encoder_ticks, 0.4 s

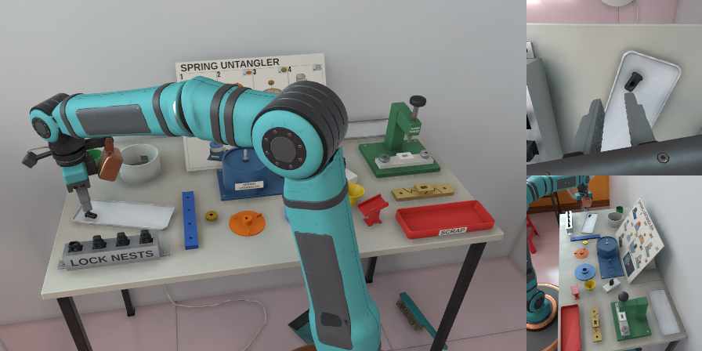R joints -41 10 98 0 75 130, 572 442 73, -2 -3 -100, 100 2 -2, 25. Base. Camera -351 371 771, 74 -30 -60, -38 -93 0
1582,2158,3159,2045,2896,3524,25,0,0,2048

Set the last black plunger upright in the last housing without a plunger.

1574,2270,3045,1973,3117,3913,25,0,0,2048
